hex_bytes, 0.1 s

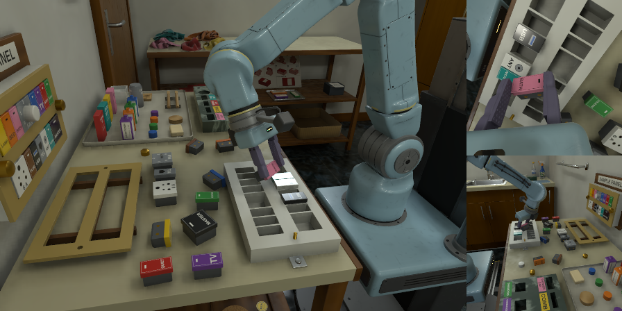R 66 309 503, 36 89 -29, -63 0 -78, 44. Camera 388, 1 48 87, 100 -2 0

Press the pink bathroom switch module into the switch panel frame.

84A88D82574590B9356C2
